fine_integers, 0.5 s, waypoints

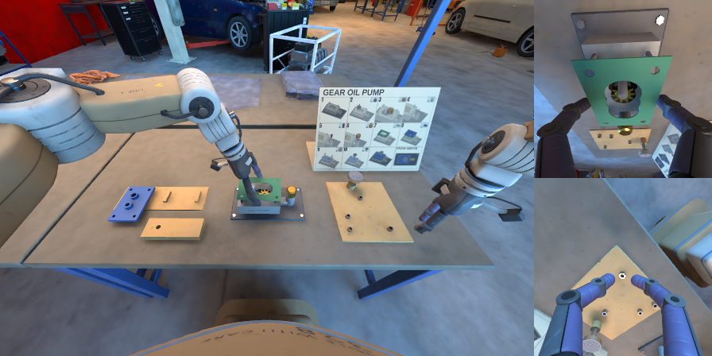R 326 -397 103, 0 0 -100, -70 72 0, 21, tips 0 -19 146, 0 19 147. L 450 26 88, 0 -35 -94, 100 -1 0, 88, tips 0 53 146, 0 -51 146. Base. Head 0 48. Camera 107 -2 517, 67 0 -75, 0 -100 0
32649,-39655,10298,-11820,29086,34,2077,0,-1886,14637,0,1852,14684,44973,2580,8804,20324,20222,-3670,8750,0,5313,14622,0,-5097,14642,0,0,0,24,8386

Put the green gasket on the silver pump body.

32680,-39430,10351,-11815,29091,32,2086,0,-1883,14641,0,1832,14697,45010,2765,8773,20311,20211,-3684,8398,0,5154,14629,0,-4921,14658,0,-1,1,31,8384
